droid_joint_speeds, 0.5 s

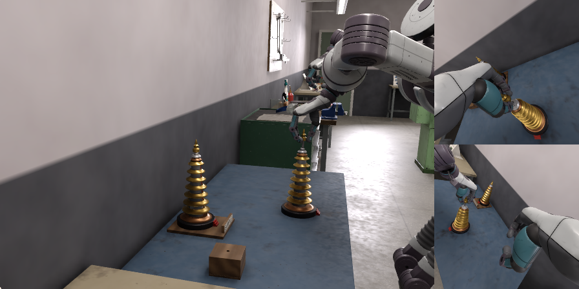R joints 149 74 -103 138 92 -64 35, 506 -195 470, 2 2 -100, 83 55 3, 13, tips 24 35 133, 26 81 136, 9 54 93. L joints 136 48 -116 142 57 -87 113, 542 143 305, 3 1 -100, -95 -30 -3, 14, tips 21 -39 154, 34 -74 156, 9 -74 154. Torso joints 482. Base. Camera 464 1707 603, 26 -94 -21, -96 -26 1

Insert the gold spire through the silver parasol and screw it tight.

[0.00, 0.00, 0.00, 0.00, 0.00, 0.00, 0.00, 0.89, 0.000, 0.000, 0.000, 0.000, 0.000, 0.000, 0.000, 0.000, 0.000, -0.08, -0.01, -0.03, 0.00, -0.10, 0.00, 0.04, 1.00, 0.000, 0.000, 0.000, 0.000, 0.000, 0.000, 0.000, 0.000, 0.000, 0.000, 0.000, 0.000, 0.000]
